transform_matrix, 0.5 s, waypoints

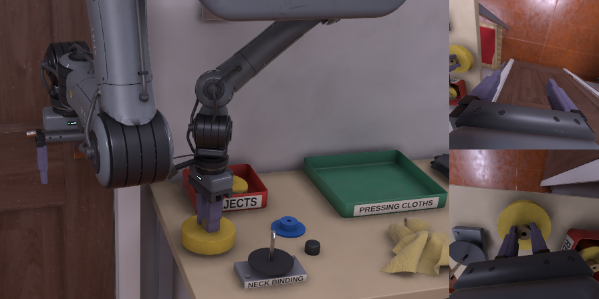R 319 4 53, 0 0 -100, 96 27 0, 27. L 265 277 218, 0 0 -100, 0 100 0, 94. Base. Camera -936 373 819, 87 -27 -42, -28 -96 5
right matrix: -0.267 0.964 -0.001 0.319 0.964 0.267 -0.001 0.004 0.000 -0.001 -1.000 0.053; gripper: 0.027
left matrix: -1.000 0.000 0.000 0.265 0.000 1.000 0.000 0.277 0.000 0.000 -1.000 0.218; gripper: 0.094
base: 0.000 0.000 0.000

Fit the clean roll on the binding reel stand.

right matrix: -0.265 0.964 0.001 0.293 0.964 0.265 -0.001 -0.014 -0.001 0.001 -1.000 0.128; gripper: 0.021
left matrix: -1.000 0.000 0.000 0.265 0.000 1.000 0.000 0.277 0.000 0.000 -1.000 0.219
